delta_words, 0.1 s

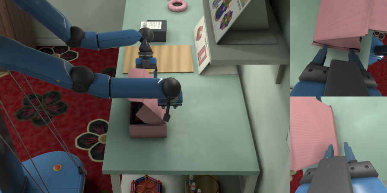R 61 1130 1216, 0 85 53, 100 0 -1, 36. L -33 1196 1430, 0 84 -55, -100 0 0, 70. Base. Camera 1279, -2 66 75, 100 3 0

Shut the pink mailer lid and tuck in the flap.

R left 11 down 15 away 28 tipaway 0 L left 1 down 14 near 1 tipaway 1 open 1 B500500500
